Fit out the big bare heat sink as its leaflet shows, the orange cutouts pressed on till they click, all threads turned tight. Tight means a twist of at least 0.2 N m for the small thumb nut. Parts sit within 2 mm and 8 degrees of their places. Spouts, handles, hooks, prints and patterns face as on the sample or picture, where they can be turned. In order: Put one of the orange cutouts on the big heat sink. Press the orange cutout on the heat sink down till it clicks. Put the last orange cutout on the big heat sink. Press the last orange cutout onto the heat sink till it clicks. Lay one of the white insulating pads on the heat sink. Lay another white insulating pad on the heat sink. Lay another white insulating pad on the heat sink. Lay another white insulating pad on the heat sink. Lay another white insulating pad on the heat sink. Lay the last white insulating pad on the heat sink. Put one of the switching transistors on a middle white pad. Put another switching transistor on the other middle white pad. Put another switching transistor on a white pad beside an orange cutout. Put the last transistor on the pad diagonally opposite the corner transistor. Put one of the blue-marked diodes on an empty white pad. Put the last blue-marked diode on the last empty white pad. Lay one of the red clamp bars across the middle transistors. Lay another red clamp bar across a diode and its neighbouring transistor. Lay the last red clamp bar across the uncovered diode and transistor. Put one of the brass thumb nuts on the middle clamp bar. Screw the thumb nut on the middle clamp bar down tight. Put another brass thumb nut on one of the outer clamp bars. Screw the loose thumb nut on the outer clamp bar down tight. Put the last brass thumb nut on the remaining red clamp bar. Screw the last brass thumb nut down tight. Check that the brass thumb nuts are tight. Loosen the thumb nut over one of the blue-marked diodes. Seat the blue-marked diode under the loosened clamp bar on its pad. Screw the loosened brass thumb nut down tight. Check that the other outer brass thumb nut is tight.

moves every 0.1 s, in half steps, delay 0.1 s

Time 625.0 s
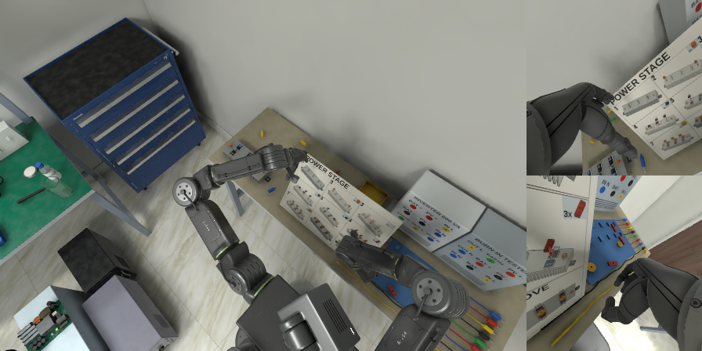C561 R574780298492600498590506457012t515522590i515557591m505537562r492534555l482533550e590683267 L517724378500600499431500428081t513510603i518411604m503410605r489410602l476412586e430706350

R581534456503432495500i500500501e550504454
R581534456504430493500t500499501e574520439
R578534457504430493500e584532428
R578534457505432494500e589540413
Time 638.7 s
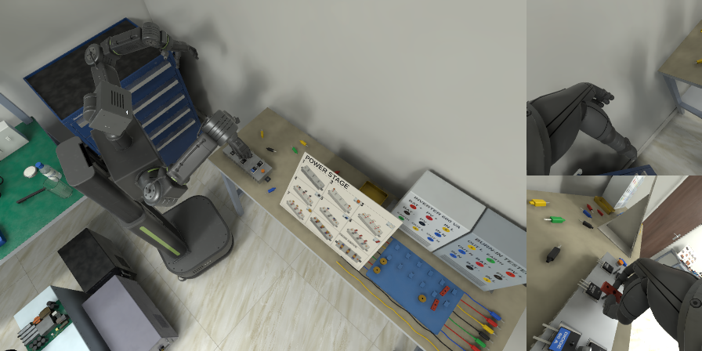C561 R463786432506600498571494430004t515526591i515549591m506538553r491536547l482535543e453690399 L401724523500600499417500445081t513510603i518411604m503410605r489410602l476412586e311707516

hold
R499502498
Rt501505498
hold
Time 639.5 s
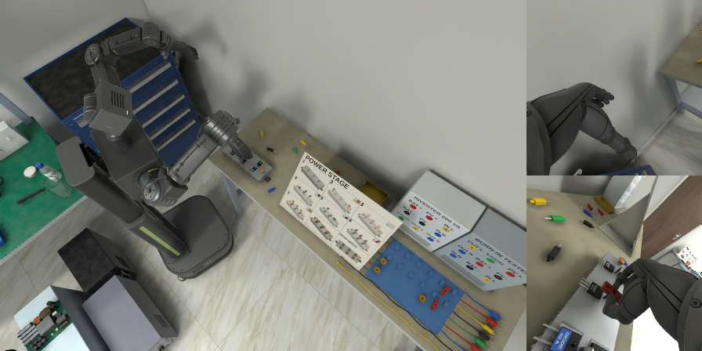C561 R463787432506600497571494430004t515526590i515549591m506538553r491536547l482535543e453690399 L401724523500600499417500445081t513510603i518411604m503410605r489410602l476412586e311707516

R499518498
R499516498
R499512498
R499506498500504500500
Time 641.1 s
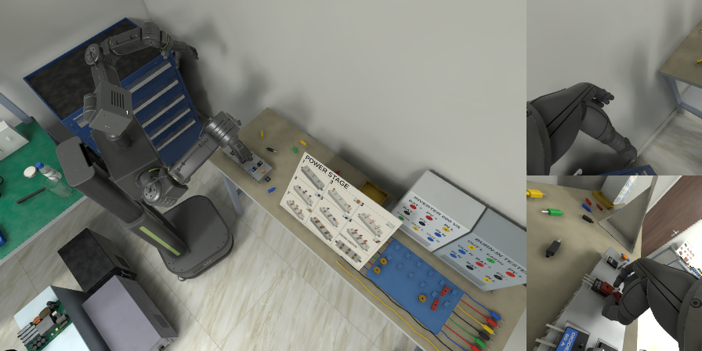C561 R463791432506600497568494427009t515524590i515554591m506537557r492533550l482534546e454693401 L401724523500600499417500445081t513510603i518411604m503410605r489410602l476412586e311707516

R499456498m500499504r500500502e484462492
R497448495l501499502e473448493
R492448492r500500502l500500502e473450493
R485458488r500500502e480460489
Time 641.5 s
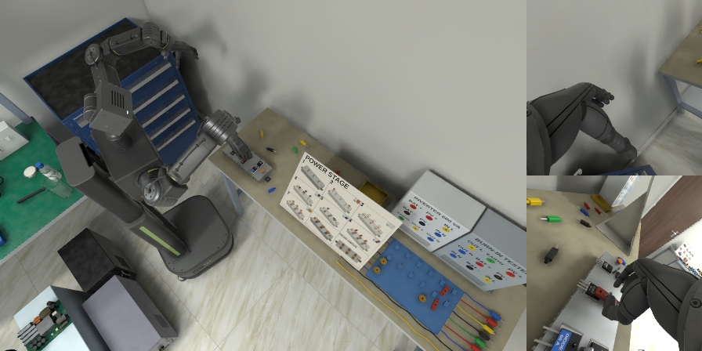C561 R463784432506600497568494427009t515524590i514555591m506536562r492533553l482533548e452688400 L401724523500600499417500445081t513510603i518411604m503410605r489410602l476412586e311707516

R476468481
R466480473r500500501
R455488468
R450494462e479476503
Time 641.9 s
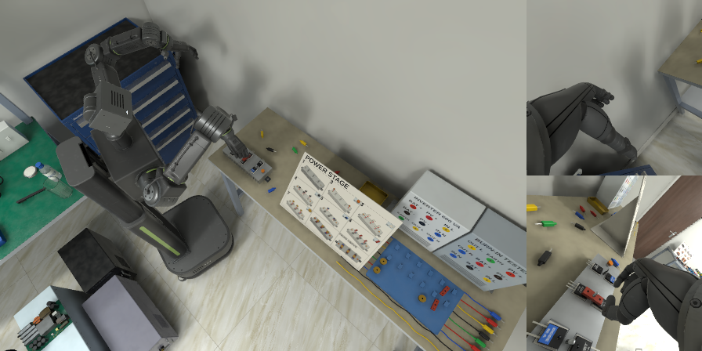C561 R459778429506600497568494427008t515524590i514555591m506536562r492533555l482533550e449682398 L401724523500600499417500445081t513510603i518411604m503410605r489410602l476412586e311707516

R450498462e471474509
R464500472e475480510
Re486490505
hold
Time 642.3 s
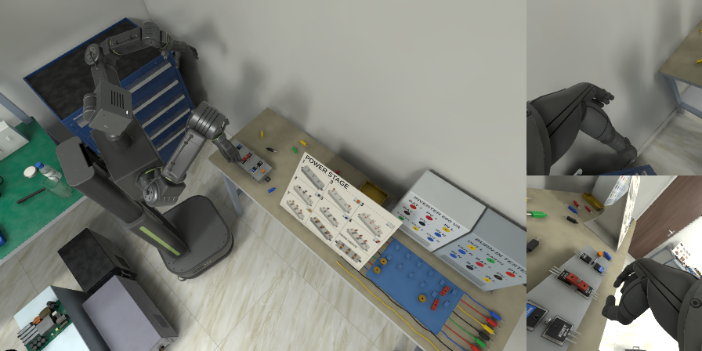C561 R451778424506600497568494427008t515524590i514555591m506536562r492533555l482533550e445677398 L401724523500600499417500445081t513510603i518411604m503410605r489410602l476412586e311706516

hold
hold
hold
B500497500
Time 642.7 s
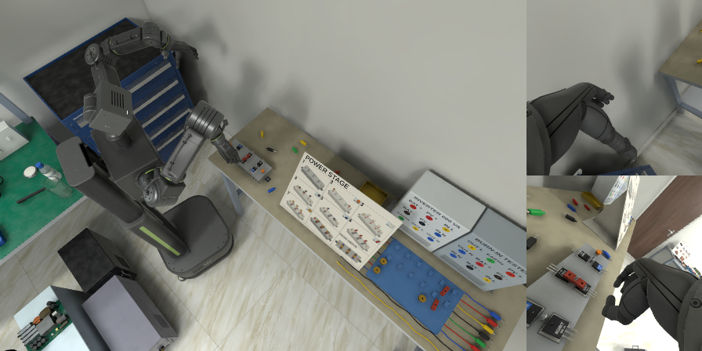C561 R451778423506600497568494427008t515524590i514555591m506536562r492533555l482533550e444677398 L401724523500600499417499445081t513510603i518411604m503410605r489410602l476412586e311706516

B500492501
B501485502
B502479503
B502473504
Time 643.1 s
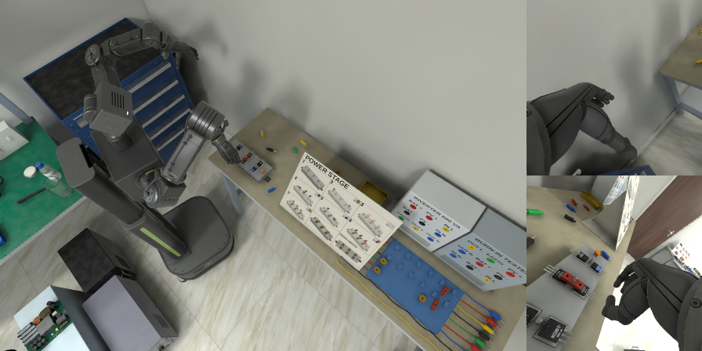C561 R452778422506600497568494427008t515524590i514555591m506536562r492533555l482533550e446677396 L402724522500600499417500445081t513510603i518411604m503410605r489410602l476412586e312706513

B502468505
B502462505
B503457506
B503452507
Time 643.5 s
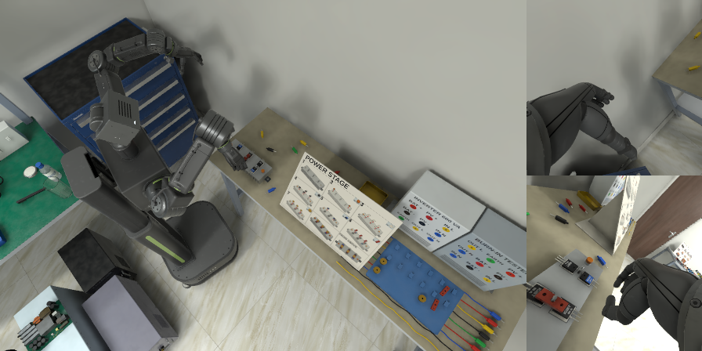C561 R460778413506600497569494428008t515524590i514555591m506536562r492533555l482533550e454677387 L409724512500600499417500443081t513510603i518411604m503410605r489410602l476412586e319706503

B504447508
B504443508
B504439509
B504435509
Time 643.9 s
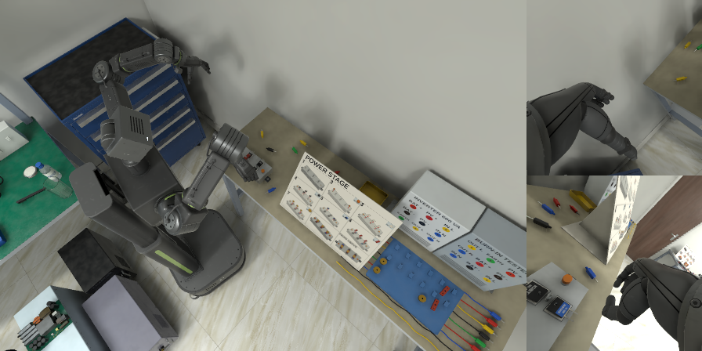C561 R470778400506600497571494430008t515524590i514555591m506536562r492533555l482533550e467677372 L417724499500600499419500442081t513510603i518411604m503410605r489410602l476412586e329706485

B505431510
B505428510
B505426510
B505424510
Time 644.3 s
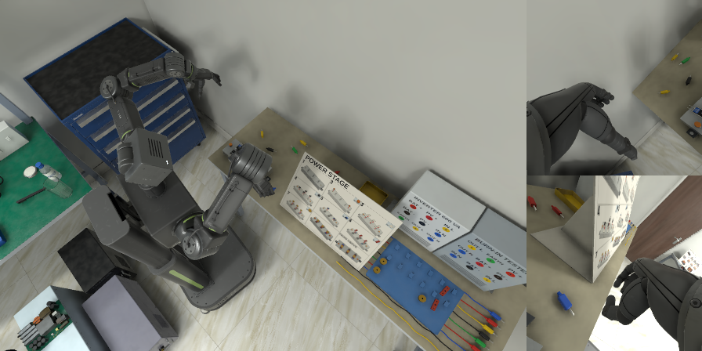C561 R486778382506600498573494431008t515524590i514555591m506536562r492533555l482533550e484677354 L431724479500600499420500440081t513510603i518411604m503410605r489410602l476412586e344706463

B506423511
B506422511
B506421511
B505421511
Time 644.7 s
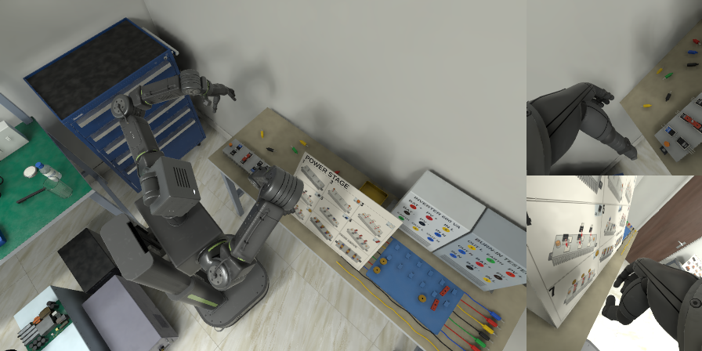C561 R509778359506600498575494434008t515524590i514555591m506536562r492533555l482533550e504677333 L450724454500600499422500437081t513510603i518411604m503410605r489410602l476412586e361706438

B505422512
B505423511
B506424511
B506425510
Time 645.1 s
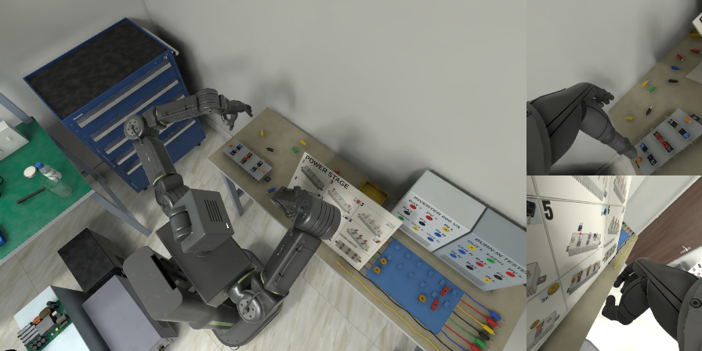C561 R529778338506600498577494436008t515524590i514555591m506536562r492533555l482533550e526677313 L467724431500600500424500435081t513510603i518411604m503410605r489410602l476412586e379707412

B505428510
B505431510
B504434509
B504438509
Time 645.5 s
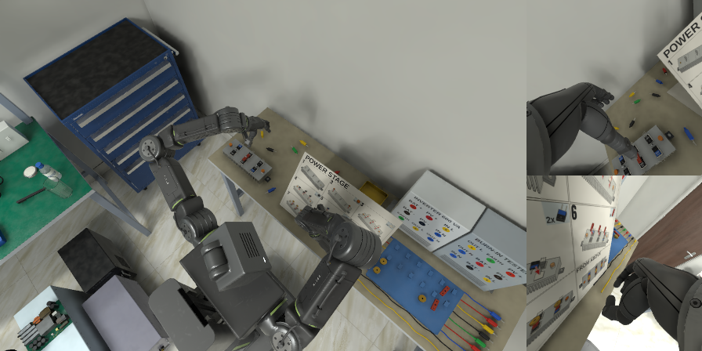C561 R549778320506600498579494439008t515524590i514555591m506536562r492533555l482533550e546677294 L485724411500600500426499433081t513510603i518411604m503410605r489410602l476412586e397707390

B504442508
B504447508
B503451507
B503456506
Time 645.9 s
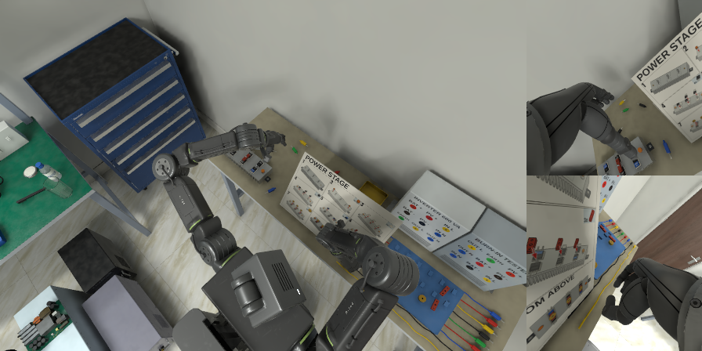C561 R566778305506600498580494441008t515524590i514555591m506536562r492533555l482533550e563677280 L499724395500600500428500431081t513510603i518411604m503410605r489410602l476412586e412707371

B503461505
B502467505
B502473504
B501479503
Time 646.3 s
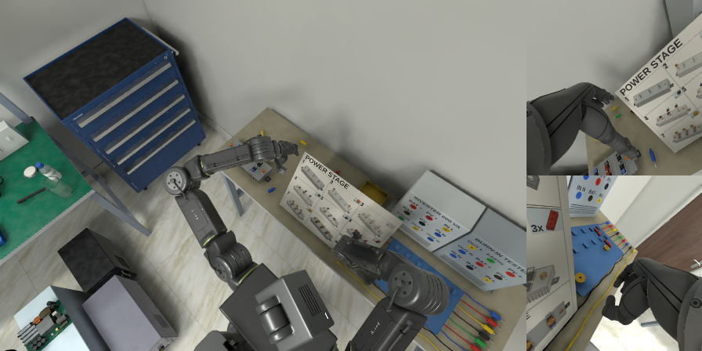C561 R577778296506600499581494442008t515524590i514555591m506536562r492533555l482533550e575677270 L509724384500600500429500430081t513510603i518411604m503410605r489410602l476412586e422707359

B501484502
B500490502
hold
hold
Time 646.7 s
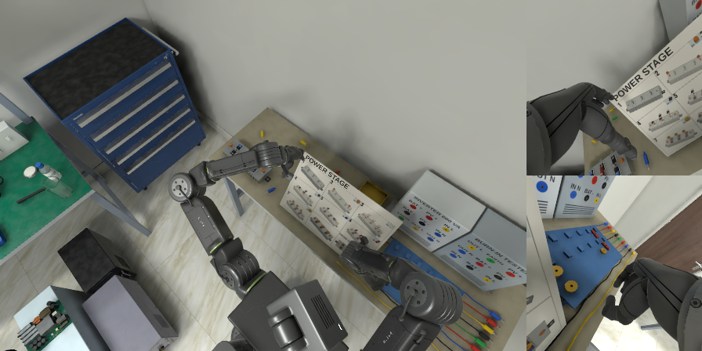C561 R582778292506600499582494442008t515524590i514555591m506536562r492533555l482533550e580677266 L513724380500600500429500429081t513510603i518411604m503410605r489410602l476412586e426707354

hold
hold
hold
hold
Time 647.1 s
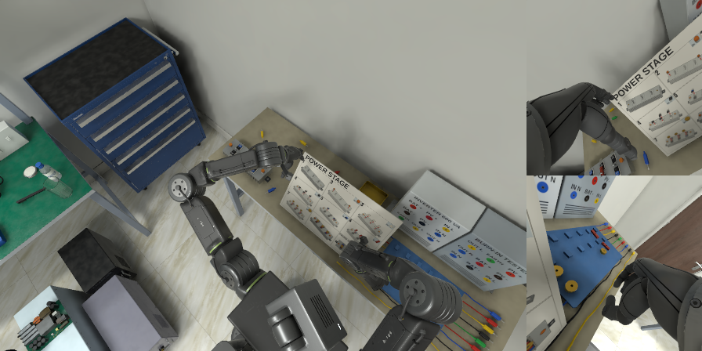C561 R581778292507600498582494443008t515524590i514555591m506536562r492533555l482533550e580677266 L513724380500600499430500429081t513510603i518411604m503410605r489410602l476412586e426707354

hold
hold
R516502494500480500500t499498500i500501500
R535506492500458500500i500502500
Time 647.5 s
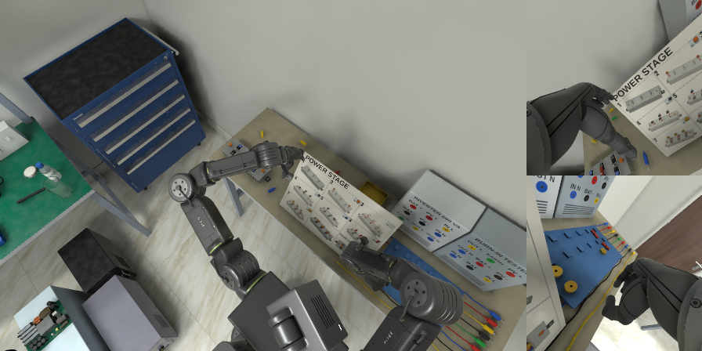C561 R582778292506600499582494442008t515524590i514555591m506536562r492533555l482533550e580677266 L513724380500600499430500429081t513510603i518411604m503410605r489410602l476412586e426707354

R552510490500438500500e534496467
R559512489498428499500e565512449
R562512488498424499500e592530429
R566514488501424498500e597534416
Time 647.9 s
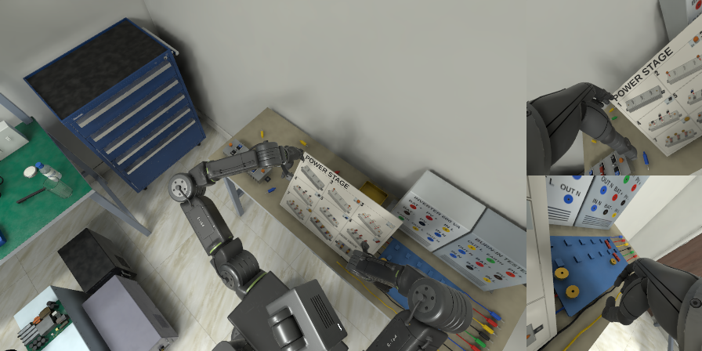C561 R589779291507600500595494469011t514523590i514557591m506536562r492533555l482533550e585677261 L513724380500600499430500429081t513510603i518411604m503410605r489410602l476412586e426706354

R566514488501424498500e591534404
R563514489501422498500e594548384
R562512488501422498500e599568357
R564512487501422498500e593584336
